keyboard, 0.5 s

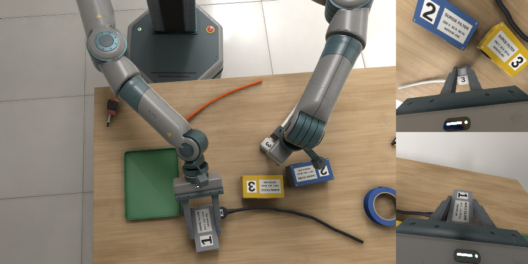R 21 860 -71, 14 50 -86, -99 1 -15, 65. L 239 888 165, 0 100 1, -66 1 -75, 28. Camera 910, 0 97 25, 100 0 0

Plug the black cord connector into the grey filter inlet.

R> f1 x10 L> f1 x28
